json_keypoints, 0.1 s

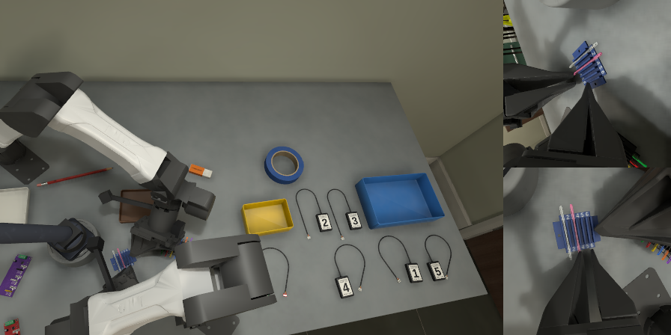R 24 -130 799, 41 19 -89, 87 -39 31, 10. L 60 -111 800, -68 -23 -70, 70 11 -71, 0. Camera -8 -309 1578, 48 13 -87, 56 -80 19
{"right": {"points": [-24.6, -152.9, 906.1, 11.1, -123.8, 794.2, 37.2, -135.4, 803.5]}, "left": {"points": [141.2, -83.6, 884.1, 67.1, -110.3, 793.0, 53.2, -112.4, 807.2]}}

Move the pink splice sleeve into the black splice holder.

{"right": {"points": [-27.8, -151.8, 908.8, 3.9, -121.1, 795.8, 34.5, -134.6, 806.2]}, "left": {"points": [138.2, -81.1, 886.1, 64.3, -108.8, 795.2, 50.3, -110.8, 809.4]}}
